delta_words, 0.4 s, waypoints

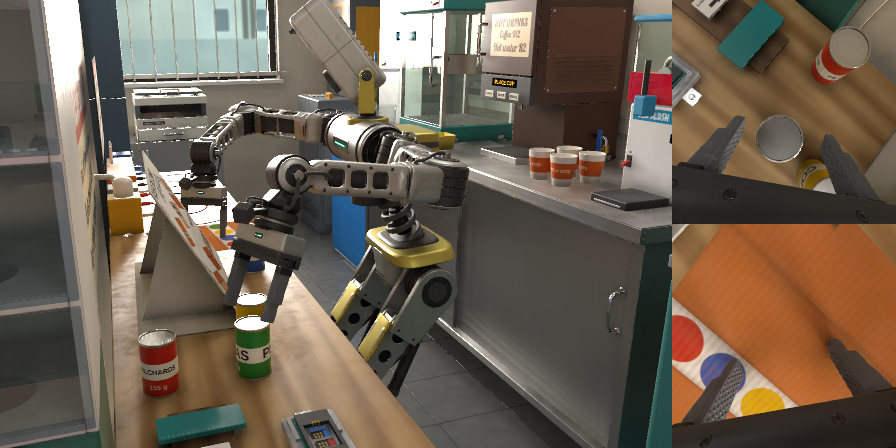R -350 490 1593, -2 99 -17, -99 0 14, 90. L -134 390 888, -29 91 -30, -72 0 69, 80. Base. Camera 505, 0 28 96, 100 1 0

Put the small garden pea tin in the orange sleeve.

R right 1 down 3 near 4 cw 2 L left 1 down 42 near 1 tipaway 0 B500500500
